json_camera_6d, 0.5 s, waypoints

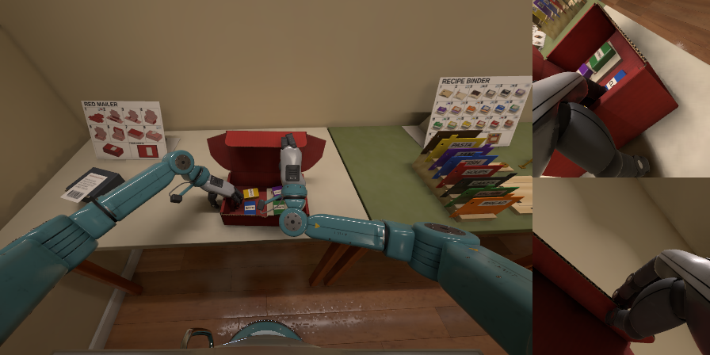R 58 -99 533, 2 -65 76, 1 -76 -65, 0, tips 16 41 123, 22 53 125, 9 54 126. L -138 98 650, -1 67 75, -100 3 -4, 52, tips 15 -13 125, 21 -81 126, 4 -80 126. Base. Head 0 48. Camera 566, 0 -67 -74
{"right": {"position": [0.058, -0.099, 0.533], "rotation": [-1.000, -0.018, 0.011, 0.006, -0.757, -0.654], "gripper": 0.000, "thumb": [0.016, 0.041, 0.123], "index": [0.022, 0.053, 0.125], "middle": [0.009, 0.054, 0.126]}, "left": {"position": [-0.138, 0.098, 0.650], "rotation": [0.054, 0.745, -0.665, -0.999, 0.034, -0.042], "gripper": 0.052, "thumb": [0.015, -0.013, 0.125], "index": [0.021, -0.081, 0.126], "middle": [0.004, -0.080, 0.126]}, "base": [0.000, 0.000, 0.000], "head": [-0.001, 0.837]}

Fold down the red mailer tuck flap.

{"right": {"position": [0.057, -0.096, 0.540], "rotation": [-1.000, -0.015, 0.016, 0.002, -0.770, -0.638], "gripper": 0.000, "thumb": [0.016, 0.040, 0.123], "index": [0.022, 0.055, 0.125], "middle": [0.009, 0.055, 0.126]}, "left": {"position": [-0.140, 0.106, 0.656], "rotation": [0.051, 0.739, -0.672, -0.998, 0.014, -0.060], "gripper": 0.027, "thumb": [0.015, -0.026, 0.125], "index": [0.021, -0.067, 0.125], "middle": [0.004, -0.068, 0.125]}, "base": [0.000, 0.000, 0.000], "head": [-0.003, 0.839]}
